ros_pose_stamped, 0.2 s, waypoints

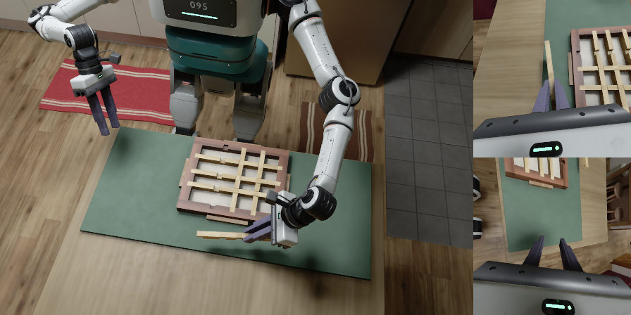R 427 -206 152, 46 27 -85, 89 -16 43, 40. L 630 250 81, 11 -56 -82, -98 -18 0, 13. Base. Camera 1028 302 1132, -51 -11 -85, -22 97 0
right_pose: {position: {x: 0.4267, y: -0.2062, z: 0.1523}, orientation: {x: 0.712, y: 0.645, z: 0.272, w: 0.053}}
right_gripper: {position: 0.0397}
left_pose: {position: {x: 0.6298, y: 0.2497, z: 0.0808}, orientation: {x: 0.734, y: -0.610, z: 0.231, w: 0.191}}
left_gripper: {position: 0.0127}
base: {forward: 0.0000, left: 0.0000, turn_left: 0.000}

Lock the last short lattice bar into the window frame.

right_pose: {position: {x: 0.4267, y: -0.2062, z: 0.1525}, orientation: {x: 0.711, y: 0.647, z: 0.272, w: 0.048}}
left_pose: {position: {x: 0.5888, y: 0.2233, z: 0.0943}, orientation: {x: 0.814, y: -0.497, z: 0.257, w: 0.158}}
left_gripper: {position: 0.0000}
base: {forward: 0.0007, left: 0.0000, turn_left: 0.000}
